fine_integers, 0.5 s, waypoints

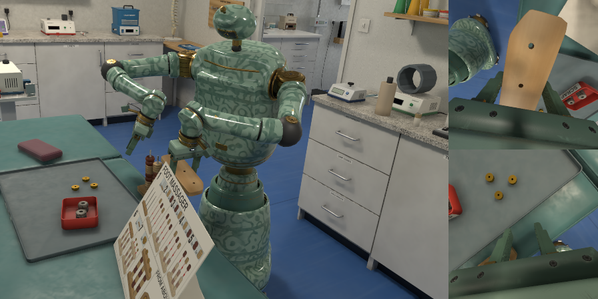R 458 -215 833, 29 -32 -90, -73 -68 0, 40. L 549 124 879, -9 -21 -97, 93 -36 -1, 68. Base. Camera 1511 901 1463, -78 -51 -37, -57 82 8
45772,-21536,83343,26593,-11512,6059,4036,54924,12411,87881,24724,17042,-2903,6767,0,0,0

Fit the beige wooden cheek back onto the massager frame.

54593,-29855,77201,23857,-18934,1621,4036,56388,-870,90419,25296,17415,-1483,6300,-4,0,0
